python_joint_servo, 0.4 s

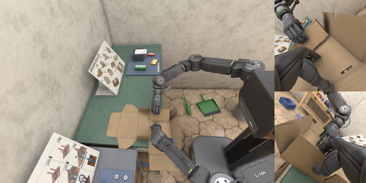R joints 74 39 -80 77 116 -59 -64, 569 -105 54, 6 15 -99, 4 99 15, 41, tips 13 18 104, 18 71 105, 4 73 105, -11 74 102, -23 70 92. L joints 76 29 -88 75 106 -54 -51, 568 51 13, 4 0 -100, -8 100 0, 78, tips 14 5 104, 18 -84 106, 3 -87 104, -11 -86 103, -24 -85 87. Torso joints 662. Base. Camera 577 416 844, 14 -65 -75, -99 -11 -10
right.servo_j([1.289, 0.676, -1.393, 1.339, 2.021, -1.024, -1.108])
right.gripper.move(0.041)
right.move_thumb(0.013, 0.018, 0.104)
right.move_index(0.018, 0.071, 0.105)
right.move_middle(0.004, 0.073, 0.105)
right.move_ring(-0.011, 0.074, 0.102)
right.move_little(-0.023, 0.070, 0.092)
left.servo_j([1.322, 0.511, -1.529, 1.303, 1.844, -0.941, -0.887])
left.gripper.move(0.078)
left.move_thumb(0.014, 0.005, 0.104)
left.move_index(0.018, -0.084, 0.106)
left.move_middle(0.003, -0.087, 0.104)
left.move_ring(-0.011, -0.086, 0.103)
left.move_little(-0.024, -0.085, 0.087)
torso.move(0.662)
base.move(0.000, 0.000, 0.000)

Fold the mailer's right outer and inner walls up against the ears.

right.servo_j([1.273, 0.686, -1.377, 1.316, 2.041, -1.040, -1.148])
right.gripper.move(0.021)
right.move_thumb(0.013, 0.022, 0.103)
right.move_index(0.018, 0.065, 0.105)
right.move_middle(0.004, 0.070, 0.105)
right.move_ring(-0.011, 0.073, 0.102)
right.move_little(-0.023, 0.069, 0.092)
left.servo_j([1.314, 0.500, -1.536, 1.281, 1.840, -0.943, -0.895])
left.move_thumb(0.013, 0.005, 0.105)
left.move_index(0.018, -0.085, 0.106)
left.move_middle(0.003, -0.086, 0.105)
left.move_little(-0.024, -0.085, 0.088)
